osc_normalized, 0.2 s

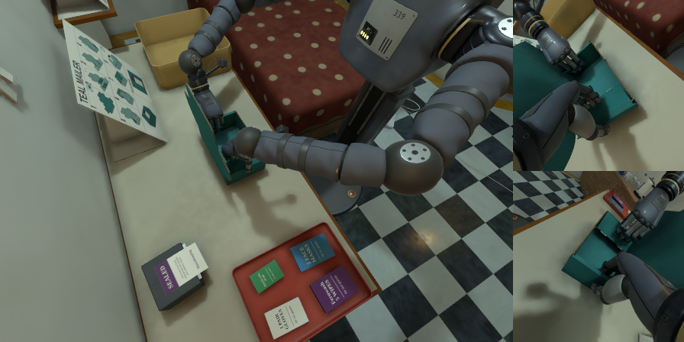R 528 -206 841, 0 0 -100, 2 100 0, 3, tips 16 40 122, 20 58 124, 5 58 124, -12 58 122, -27 58 109. L 534 2 871, 1 16 -99, 7 98 16, 47, tips 15 -16 125, 21 -78 125, 4 -78 125, -13 -78 122, -27 -80 110. Camera 714 338 1513, -27 -39 -88, -85 52 3

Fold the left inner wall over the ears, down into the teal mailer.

[0.000, 0.000, 0.000, 0.000, 0.000, 0.000, 1.00, 0.000, 0.000, 0.000, 0.000, 0.000, 0.000, 0.000, 0.000, 0.000, 0.000, 0.000, 0.000, 0.000, 0.000, 0.000, -0.002, -0.002, -0.064, 0.033, -0.006, 0.000, 0.28, 0.005, -0.078, -0.011, -0.001, 0.035, -0.006, 0.000, 0.019, -0.003, 0.000, 0.021, 0.000, 0.000, 0.020, 0.000]
